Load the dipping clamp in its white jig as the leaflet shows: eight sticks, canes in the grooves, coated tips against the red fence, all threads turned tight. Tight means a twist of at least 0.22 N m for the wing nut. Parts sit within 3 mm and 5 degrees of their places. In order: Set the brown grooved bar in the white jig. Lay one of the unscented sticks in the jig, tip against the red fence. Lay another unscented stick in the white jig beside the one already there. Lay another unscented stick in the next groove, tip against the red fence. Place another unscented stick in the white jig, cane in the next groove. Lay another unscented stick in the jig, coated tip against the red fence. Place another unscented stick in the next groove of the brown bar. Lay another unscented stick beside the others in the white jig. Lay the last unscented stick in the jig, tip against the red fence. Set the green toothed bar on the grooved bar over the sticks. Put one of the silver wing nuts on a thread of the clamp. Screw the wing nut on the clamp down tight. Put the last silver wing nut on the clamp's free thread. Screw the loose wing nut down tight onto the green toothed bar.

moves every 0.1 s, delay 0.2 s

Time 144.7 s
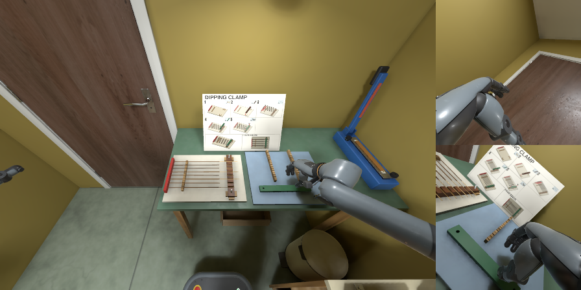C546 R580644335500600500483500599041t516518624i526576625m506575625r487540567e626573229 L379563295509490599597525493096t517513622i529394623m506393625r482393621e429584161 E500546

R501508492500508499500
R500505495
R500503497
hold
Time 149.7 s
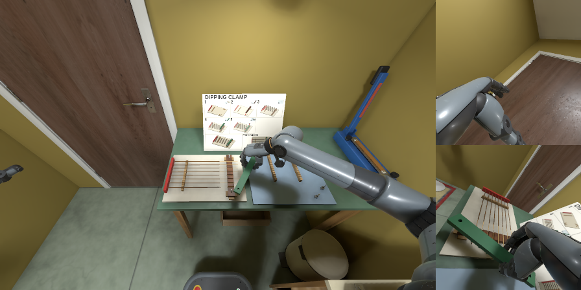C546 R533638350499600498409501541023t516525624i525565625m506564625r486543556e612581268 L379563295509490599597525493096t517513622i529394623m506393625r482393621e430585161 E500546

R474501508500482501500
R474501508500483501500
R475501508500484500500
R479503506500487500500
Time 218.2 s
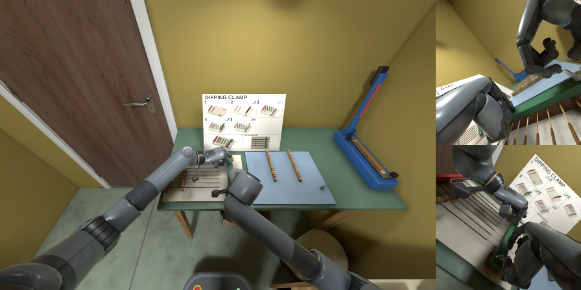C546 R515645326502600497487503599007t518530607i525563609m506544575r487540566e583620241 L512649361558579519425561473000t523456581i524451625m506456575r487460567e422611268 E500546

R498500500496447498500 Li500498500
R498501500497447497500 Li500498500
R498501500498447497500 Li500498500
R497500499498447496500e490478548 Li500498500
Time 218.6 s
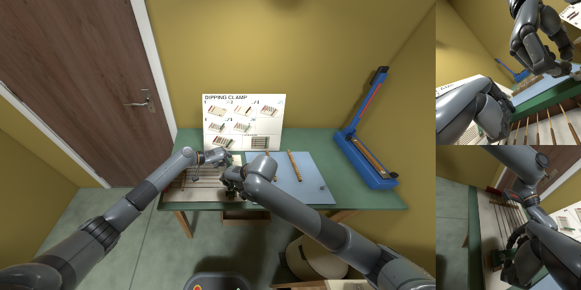C546 R514645327509599495420510559007t517530607i525563609m506544575r487540566e597608255 L512649361558579519425561473000t523456581i524451624m506456575r487460567e422611268 E500546

R497500498499447496500 Li500498500
R498500498500447496500 Li500498500
R498500498501446495500 Li500498500
R498500497502447495500 Li500498500
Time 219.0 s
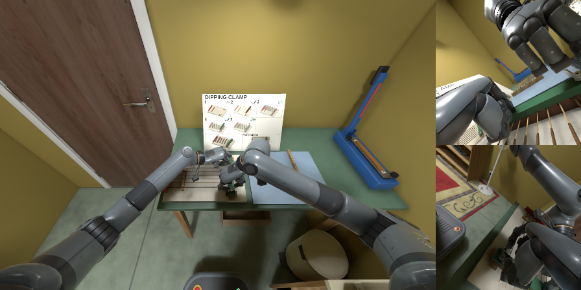C546 R514645327516599504402516486007t517530607i525563609m506544575r487540566e597598271 L512649360558579519426561473000t523456581i524451624m506456575r487460567e422611268 E500546

R499500496503447496500e474481533 Li500498500
R500501496503451497500e478482527 Li500498500
R500501498502469498500 Li500498500
Li500498500
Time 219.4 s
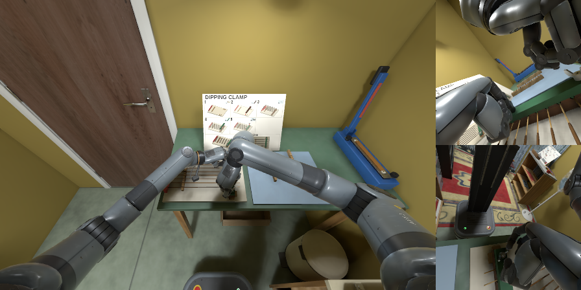C546 R513645326513597520442524422007t517530607i525563609m506544575r487540566e590590284 L512649360558579519426561473000t523456581i524451624m506456575r487460567e422611268 E500546

R501501499500499500500 Li500498500
Li500498500
Li500498500
Li500498500
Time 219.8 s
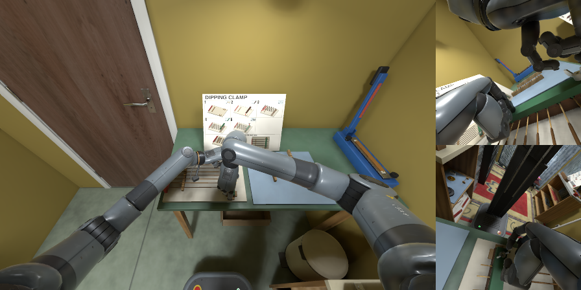C546 R513646326508597525466526409007t517530607i525563609m506544575r487540566e588588287 L512649361558579519426561473000t523456581i524451625m506456575r487460567e422611268 E500546

R501501499499500500500t500502500i500498500 Li500498500
R501505499493500502500t501503499i500498499 Li500498500
R500509500487501505500t500502500i500498500 Li500498500
R500512500484501506500t501502499i500498499m500500499 Li500498500
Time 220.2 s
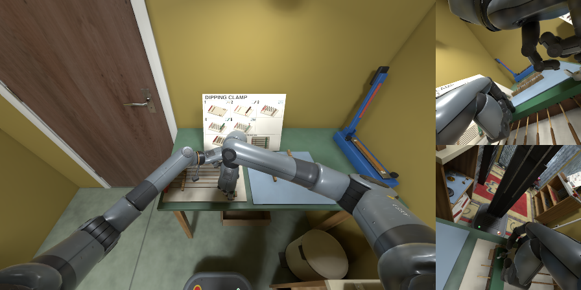C546 R513646326507597523466524409006t517530607i525562609m506544575r487540566e588588287 L512649361558579519426561473000t523456581i524451625m506456575r487460567e422611268 E500546

R500512500485501506500t501505498i500495498m500500497r500500497 Li500498500
R500509499491500504500t500499500i500499500m500500501r500500501 Li500498500
R501506499497502501500t499498501i500502501m500500501r500500501 Li500498500
R501504499500512500500t499497502i500503502 Li500498500
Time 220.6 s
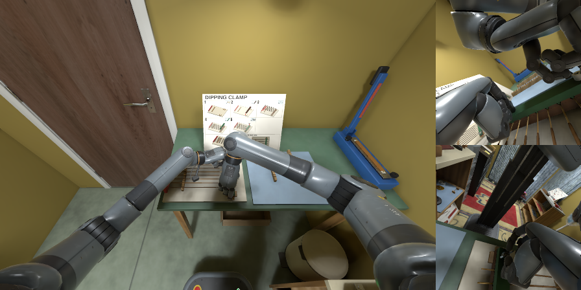C546 R512650326499600501464501407001t518534606i525558607m506544573r487540565e584590288 L512649360558579519426561473000t523456581i524451625m506456575r487460567e422611268 E500546

R501502500500522500500t499499501 Li500498500
R501501500500527500500 Li500498500
R501501500500529500500 Li500498500
R502501500500529500500 Li500498500
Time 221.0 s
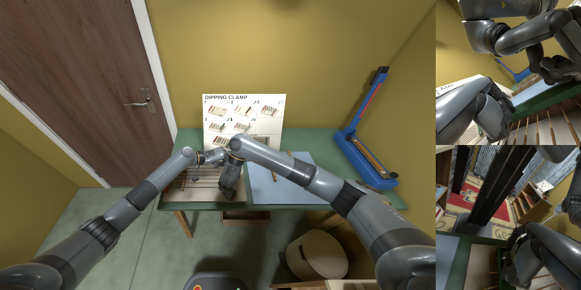C546 R513651326499600500444500417005t517531608i525561609m506544575r487540567e586592285 L512649360558579519426561473000t523456581i524450625m506456575r487460567e422611268 E500546

R501501500500528500500t501501500 Li500498500
R501501500501528500500i500499500 Li500498500
R502501500501528500500t502501500 Li500498500
R502501500500528501500 Li500498500
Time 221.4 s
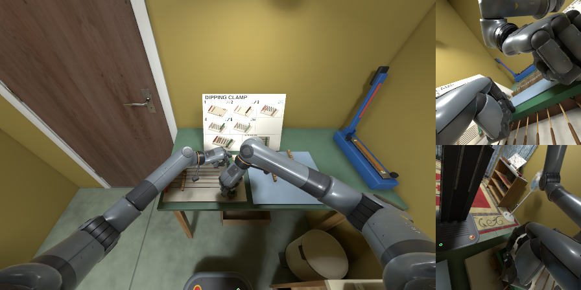C546 R513651326500600500415500448005t516531608i525562609m506544575r487540567e594595278 L512649361558579519426561473000t523456581i524450625m506456575r487460567e422611268 E500546

R501501500500529501500 Li500498500
R501501500501529500500i500499499 Li500498500
R502501500501528500500t503501499 Li500498500
R502501500500529500500 Li500498500
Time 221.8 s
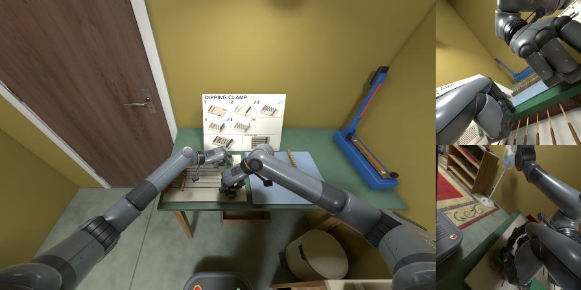C546 R513651327500600500401500488005t516531608i525562609m506544575r487540567e600597268 L512649361558579519426561473000t523456581i524450625m506456575r487460567e422611268 E500546

R502501499500529500500 Li500498500
R501501499500528500500
R501501499500526500500i500498499
R501500499500517500500t504502500 Li500499500
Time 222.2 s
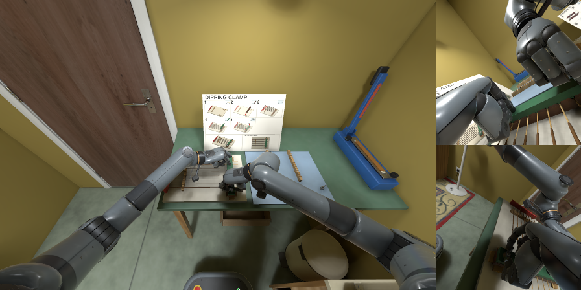C546 R514651327500600500404500530005t516531608i525562609m506544575r487540567e603601259 L512649361558579519426561473000t523456581i524450625m506456575r487460567e422611268 E500546

hold
Rt505502500
hold
R501501499500502500500t506502499i500497499
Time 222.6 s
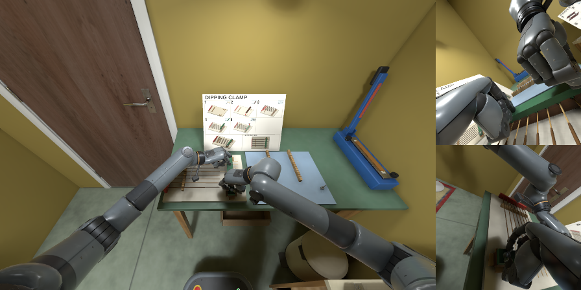C546 R514651327500600500412500547005t515531608i525562609m506544575r487540567e602605253 L512649360558579519426561473000t523456581i524451625m506456575r487460567e422611268 E500546

R501501499500509500500
R501501499500515500500
R501501499500518500500t507502499
R501501499500519499500
R502500499500519499500t507503498
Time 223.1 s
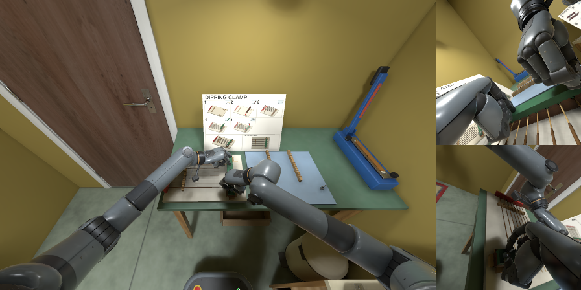C546 R514651327500600500417500556005t516531608i525562609m506544575r487540567e601607250 L512649360558579519426561473000t523456581i524451624m506456575r487460567e422611268 E500546

R501500499500519500500
R501501499501519500500t507503498i500497498
R501501499501518499500
R501501498500519499500i500497498
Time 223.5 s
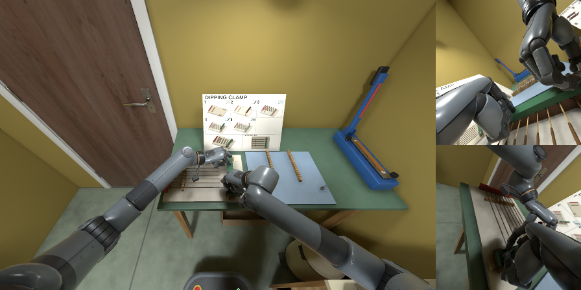C546 R514651327500600499435501576005t516531608i525562609m506544575r487540567e596612245 L512649360558579519426561473000t523456581i524451625m506456575r487460567e422611268 E500546

R501501498500519500500t508504498 Li500498500
R501500498500519500500 Li500498500
R502500498500519500500 Li500498500
R501501498501519500500t510504498i500496499
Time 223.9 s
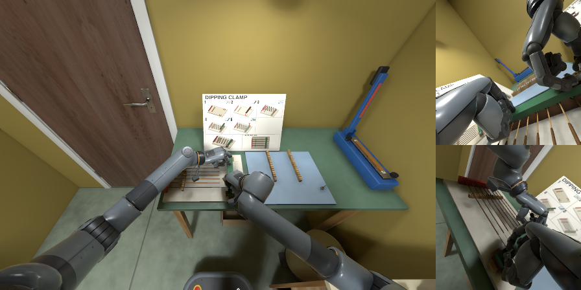C546 R514651327500600499457501590005t515531608i525562609m506544575r487540567e590617240 L512649360558579519426561473000t523456581i524451625m506456575r487460567e422611268 E500546

R501501499501519499500
R501500498500519499500t511504498 Li500499500
R501501498500520500500
R501501498500520500500t512505498e479506510
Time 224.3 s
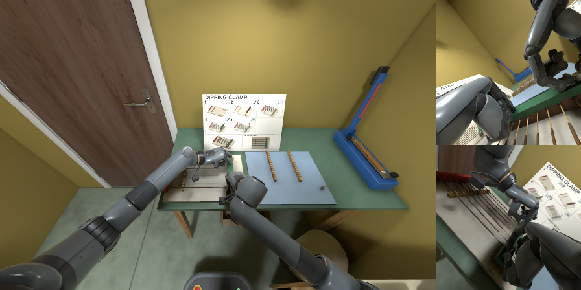C546 R514651327500600500482500598005t515531608i525561609m506544575r487540567e583621237 L512649360558579519426561473000t523456581i524450625m506456575r487460567e422611268 E500546

R501501498500520500500t513505498
R501501498500520500500
R501501498500518500500t514505498
R501501498500512499500i500496498
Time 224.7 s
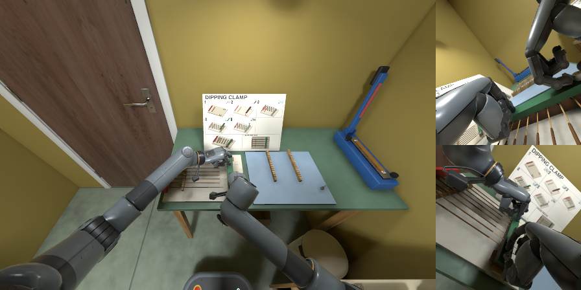C546 R515651326500600499508501600005t515531608i525561609m506544575r487540567e575623236 L512649360558579519426561473000t523456581i524450625m506456575r487460567e422611268 E500546

Rt514505497
hold
R501500499500503500500t514505497
R501500499500502500500t514502497i500499498
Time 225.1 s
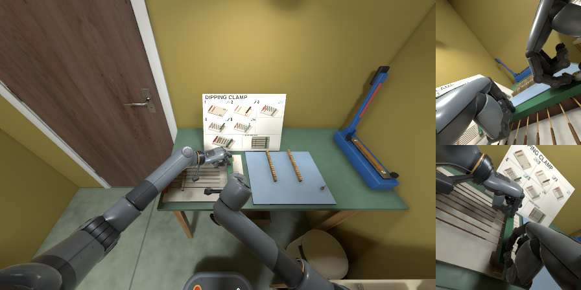C546 R515651326500600499523501597005t515531608i525562609m506544575r487540567e571624235 L512649360558579519426561473000t523456581i524450625m506456575r487460567e422611268 E500546

R501501499500499500500
R500500499500495500500t513502497i500499498
R500500499501491500500t513501498i500499499
R500500500501488500500i500499499
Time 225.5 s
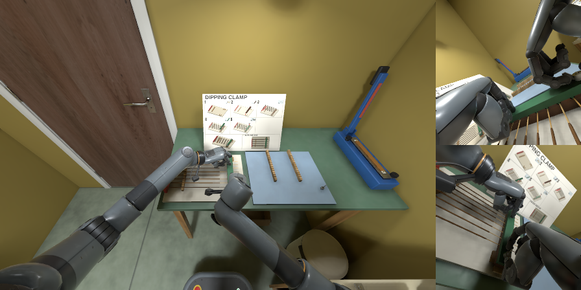C546 R515651326500600499519501598006t516531607i525562608m506544575r487540567e571624235 L512649360558579519426561473000t523456581i524451625m506456575r487460567e422611268 E500546

R499500500500487500500
R499499500500487500500t509500499i500499500 Li500498500
R498499500500486500500i500500501 Li500498500
R497499500500486500500t506500500i500501501 Li500498500
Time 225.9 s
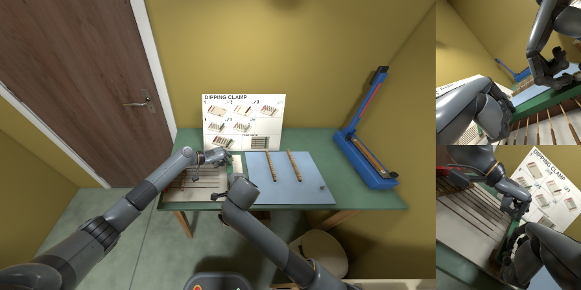C546 R515651326500600499499501600006t521530607i525563608m506544575r487540567e577623236 L512649361558579519425561473000t523456581i524451624m506456575r487460567e422611268 E500546

R497494499500487500500 L499504498
R497488499500488500500t504500500e509494520
R498482500501489500500i500501500
R501479501501492500500t501502498 Li500498500
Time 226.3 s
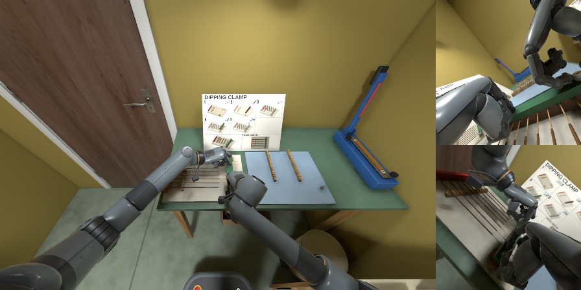C546 R515650326501600499479501598009t524528608i525563609m506544575r487540567e582620237 L512649361558579519425561473000t523456581i524451624m506456575r487460567e422611268 E500546

R507483504503502501500t496502498 Li500498500
R513490504504512501500t493500500 Li500498500
R516492504505516501500t492500501 Li500498500
R515492504505516501500t495499501 Li500498500
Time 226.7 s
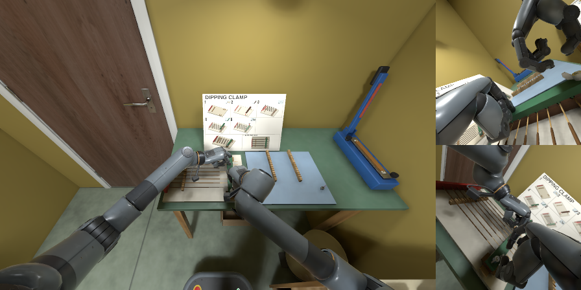C546 R517642328500600503475497597008t524529607i526564609m506544575r487540567e586618239 L512649360558579519426561473000t523456581i524450625m506456575r487460567e422611268 E500546

R512495503504512500500 Li500498500
R508496502503508500500
R504499501501505500500 Li500499500
R501501499
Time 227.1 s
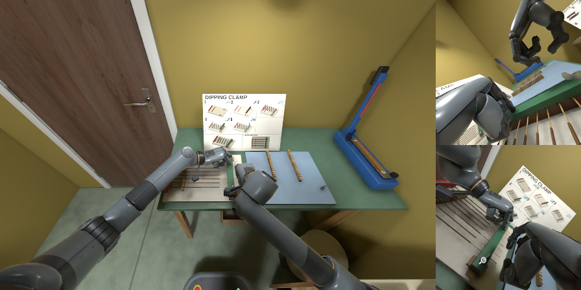C546 R523638330500600509495491599009t518529607i526564609m506544575r487540567e584620236 L512649361558579519426561473000t523456581i524450625m506456575r487460567e422611268 E500546

hold
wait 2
Rt499497504i500504506m500500504
Rt499486513i501517515m500505522 Li500499500
Rt499474515i503532515m500527542
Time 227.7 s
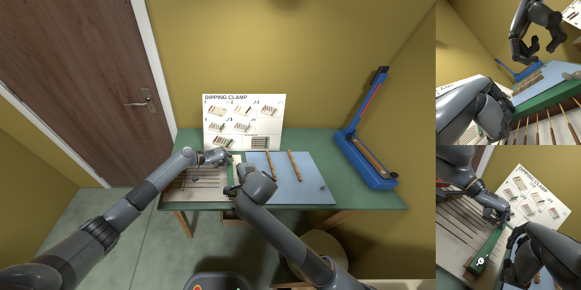C546 R523638330500600509498491600009t518528607i526564609m506544575r487540567e583620235 L512649360558579519426561473000t523456581i524450625m506456575r487460567e422611268 E500546

Rt500465509i503532507m500552543
Ri502523499m500552525
Ri501511498m500537507
Rt500494499m500518500
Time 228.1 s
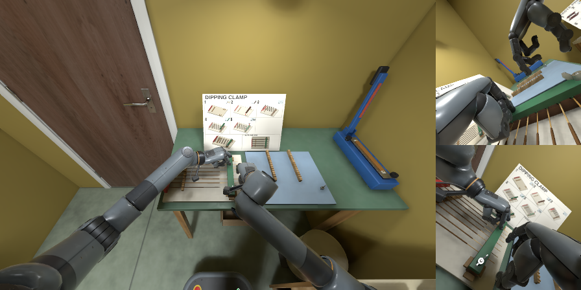C546 R523638330500600509498491600062t516503623i528595625m506568618r487540567e583620236 L512649360558579519426561473000t523456581i524450625m506456575r487460567e422611268 E500546

hold
hold
hold
hold
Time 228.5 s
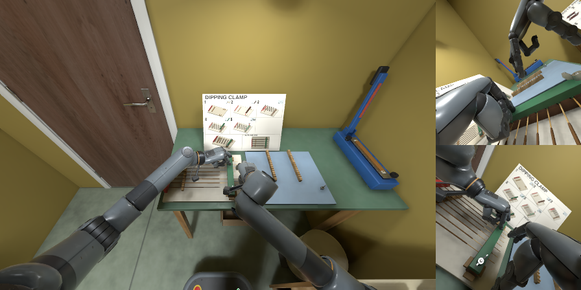C546 R523638330500600509498491600096t516488622i529607623m506606625r487540567e583620236 L512649360558579519426561473000t523456581i524450625m506456575r487460567e422611268 E500546

R509501501500496500500t500502501i500497501m500497500
R520500503499492499500t500507502i499492502m500492500
R531500505497488499500t500511502i499489501m500488500
R539500507496486500500t500513501i499488500m500488500
R546499507497485500500i499490499m500488500e536477508
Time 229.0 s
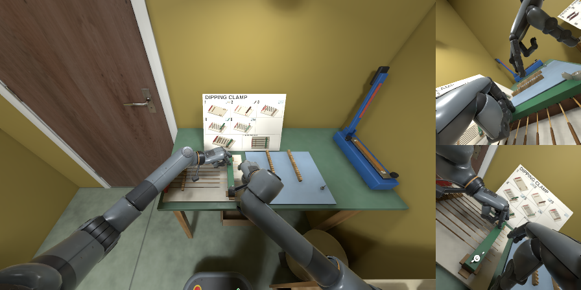C546 R527638331500600509492491599096t516489623i529603625m506603625r487540567e588619235 L512649360558579519426561473000t523456581i524450625m506456575r487460567e423611268 E500546

R550498506497485499500i499489500m500488500e537473507
R551498503497487499500i499488500m500488500 Li500499499
R551499501498489500500t500503498i499487500m500488500
R551501497498492500500t500508499i499488500m500488500
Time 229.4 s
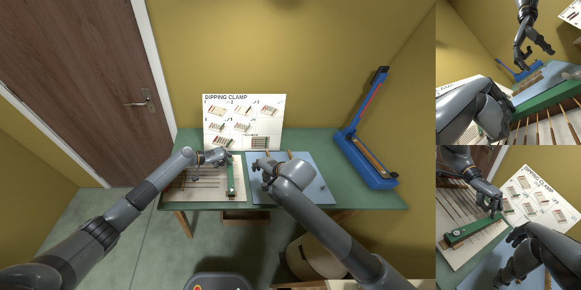C546 R546637334500600503470497595068t517504625i527588625m506588625r487540567e603609232 L512649360558579519426561473000t523456581i524450625m506456575r487460567e422611268 E500546

R551501495499495500500t500511500i499489500m500488500
R552502494499497500500t500512500i500495500m500495500
R552503493499498500500t500512500i500496500m500496500
R552504494499497500500t500511500
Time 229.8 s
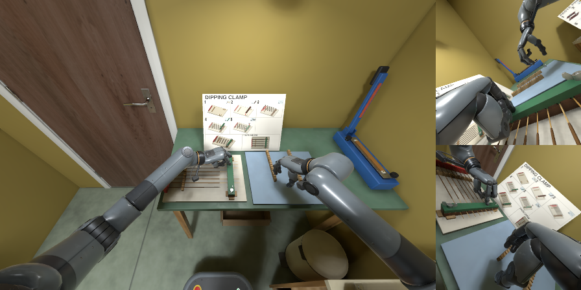C546 R568636334500600501458499591045t517510624i526572625m506572625r487540567e614597226 L512649360558579519426561473000t523456581i524450625m506456575r487460567e422611268 E500546

R551505495499495500500t500502499i500497499m500496499
R550508497499494500500t501512497i499492498m500492497r500500498e506492513
R550510498500493500500t500503500i500501500m500500499r500499500e504496518
R549511499499492500500t500507500i500499500m500498500r500500499e504498523
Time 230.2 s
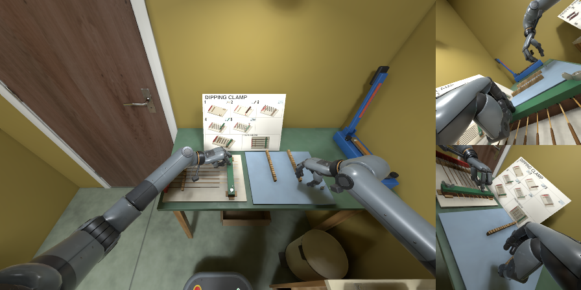C546 R590638333500600500453500588029t517522623i525568625m506568625r487540567e619589220 L512649361558579519426561473000t523456581i524450625m506456575r487460567e422611268 E500546

R546512499499492500500t500497501i500504501m500504501r500500501
R532515499500494500500t500498501m500503501
R518517499m500503501
R507512499
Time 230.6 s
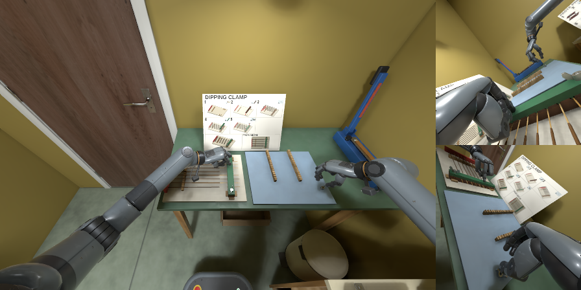C546 R611642333500600499444500583021t517528623i525566624m506565624r487540566e621586222 L512649361558579519426561473000t523456581i524450625m506456575r487460567e422611268 E500546

R501506498
hold
R500501498500500500500
R500501499
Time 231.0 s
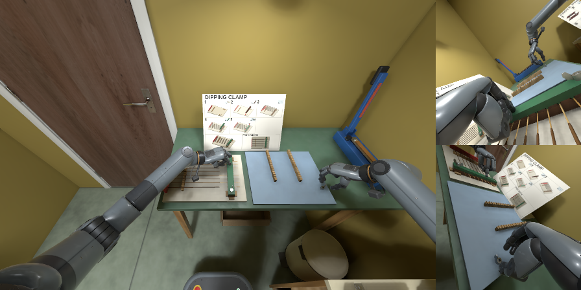C546 R616646333500600500442500581026t517525624i525568625m506568625r487540567e620587224 L512649360558579519426561473000t523456581i524451624m506456575r487460567e422611268 E500546

hold
hold
hold
R499506499500502500500
R499510500500504500500
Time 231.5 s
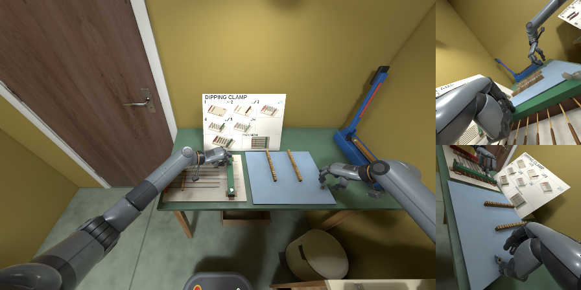C546 R616647333500600499442500581026t517525624i525568625m506568625r487540567e620587224 L512649360558579519426561473000t523456581i524451624m506456575r487460567e422611268 E500546

R499512500500504500500
R499511499500503500500
R500511499500502500500
R500511498
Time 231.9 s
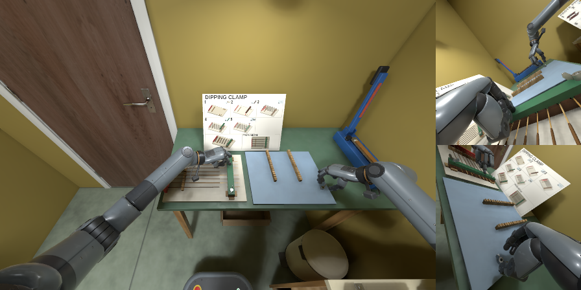C546 R616650334500600499445501584026t517525624i525568625m506568625r487540567e619589224 L512649361558579519426561473000t523456581i524451624m506456575r487460567e422611268 E500546

R500511498
R500509498
R500506499
hold
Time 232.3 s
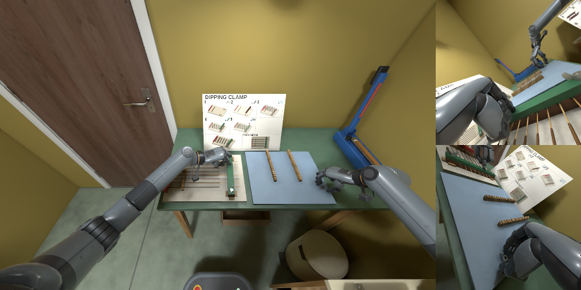C546 R616654333500600499447501584026t517525624i525568625m506568625r487540567e618590224 L512649361558579519426561473000t523456581i524451624m506456575r487460567e422611268 E500546

hold
R500503498t500504500i500498500m500497500
Rt500507500i500496500m500495500
Ri500496500m500495500
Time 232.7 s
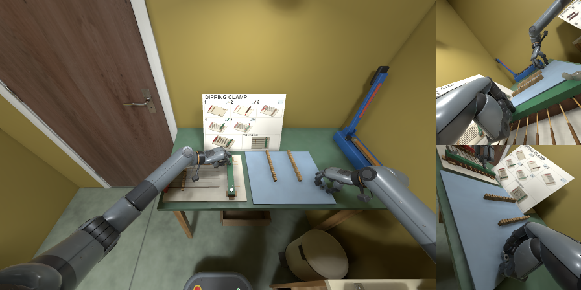C546 R616655334500600499446501584027t517525624i525568624m506568625r487540567e618591225 L512649361558579519426561473000t523456581i524451625m506456575r487460567e422611268 E500546

Rt500507499i500496500m500495500
Rt500507499i500496500m500495500
Rt500507499i500495500m500495500
Ri500495500m500495500
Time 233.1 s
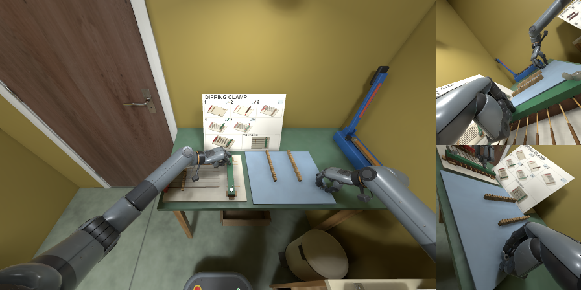C546 R616655334500600499446501584016t517530624i525563625m506562625r487540567e618591225 L512649361558579519426561473000t523456581i524451625m506456575r487460567e422611268 E500546

Rt500505500i500495500m500495500
Rt500502500i499495500m500494500
Ri500499499m500499499
Rt501505498i500498499m500498498r500500499
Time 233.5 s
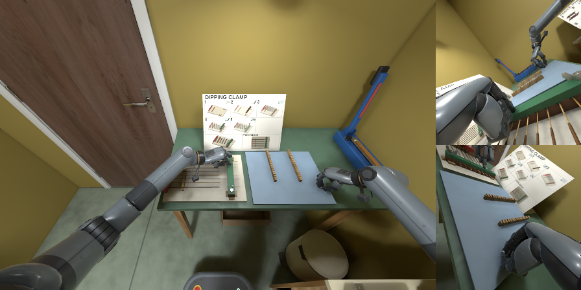C546 R616655334500600499446501584007t517534624i525559625m506557625r487540567e618591225 L512649361558579519426561473000t523456581i524450625m506456575r487460567e422611268 E500546

Rt501510496i500496498m500497497r500500497
Rt501509497 L500502498
R500499498i500495498r500500497 L500497498
R500495498m500496499r500500497 L500491497
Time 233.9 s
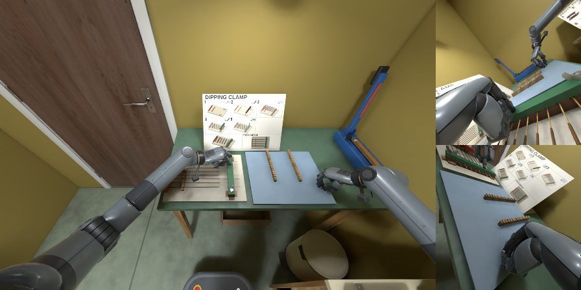C546 R616655334500600499446501584005t517536623i525558625m506556624r487540565e618591225 L512649361558579519426561473000t523456581i524450625m506456575r487460567e422611268 E500546

R501490498r500500497 L500489490i500498500e499494507
R500486497 L500491480i500501500
R496478498501499501500r500500497 L500495472
R492472500503499503500 L500499467
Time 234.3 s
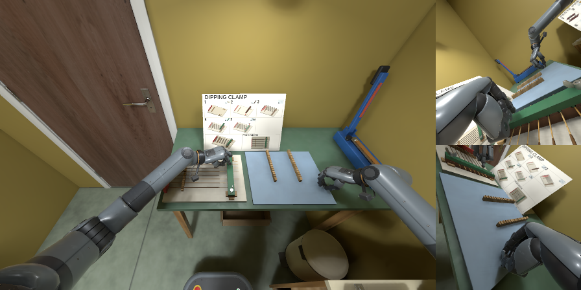C546 R616652333500600499446501584004t517536623i524558624m506555624r487540561e619590223 L512646357557580519425561473000t523456581i524452624m506456575r487460567e419610267 E500546

R482477504507497506500 L500501466i500501500
R471486508510495509500r500501498 L501501466
R465492511512493511500 L500503473
R464494512513493512500 L500505482
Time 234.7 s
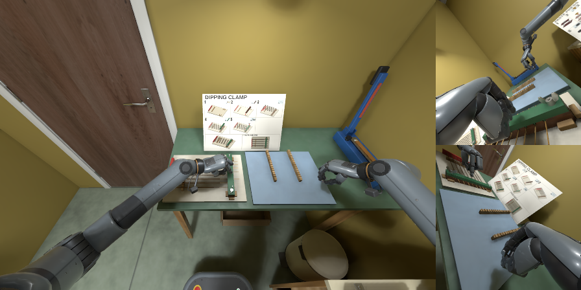C546 R610642335494600506444492582004t517536623i524558624m506555624r487540559e619588222 L512645344557580519425561473000t523456581i524452624m506456575r487460567e413612258 E500546

R462495512512494511500r500501499 L500507490
R459495514511494510500 L500509495
R455496515509495508500 L500509498
R453497516506497505500 L499508498
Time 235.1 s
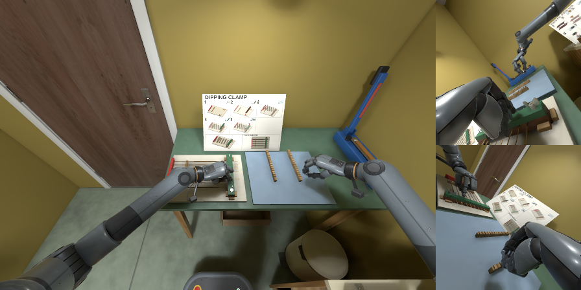C546 R593638342477595522440468573004t517536623i524558624m506555624r487542557e614596222 L512647338557580519425561473000t523456581i524452624m506456575r487460567e411613252 E500546

R452497517502500502500 L499506498
R452498518499501499500
R451500519497502497500 Li500502499
R451500519496503496500 L500505499
